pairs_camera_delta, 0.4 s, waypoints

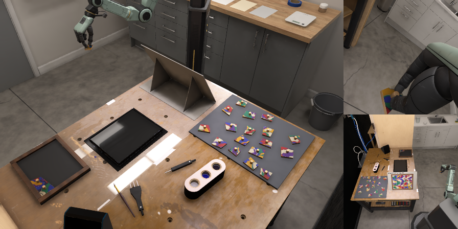R -521 -434 1720, 0 72 69, -70 50 -52, 0, tips 20 42 149, 21 69 151, 8 53 87, -13 48 77. Base. Camera 1027, 0 -72 -69

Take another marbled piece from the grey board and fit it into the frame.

position x=+1 y=+1 z=-1 grip=-1 thumb thumb_x=+0 thumb_y=+3 thumb_z=-1 index index_x=+0 index_y=-2 index_z=-1 middle middle_x=+0 middle_y=+0 middle_z=+0 ring ring_x=+0 ring_y=+0 ring_z=+0 | base forward=+99 left=+7 turn_left=+8.5
